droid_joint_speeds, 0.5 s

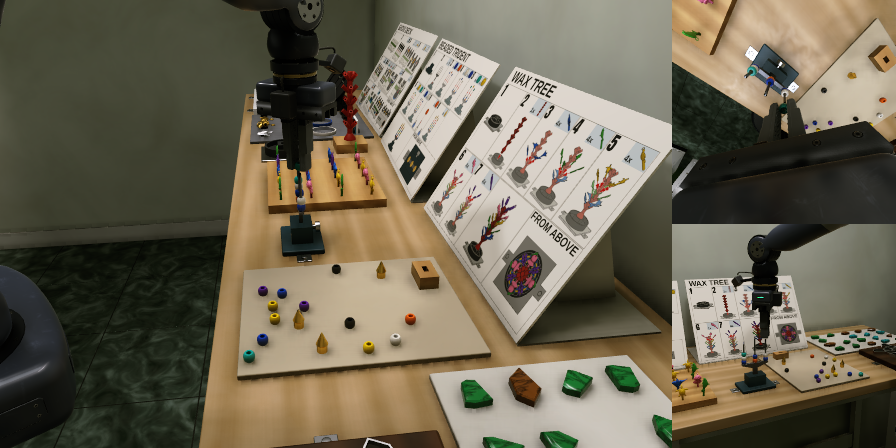R joints -4 38 76 0 65 -19, 555 39 155, 0 0 -100, 40 -92 0, 12. Torso joints 546. Base. Camera 102 -608 420, 57 70 -43, 77 -63 -1

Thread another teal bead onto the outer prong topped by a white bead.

[0.00, 0.03, 0.03, 0.00, -0.06, 0.00, 1.00, 0.000, 0.000, 0.000, 0.000]
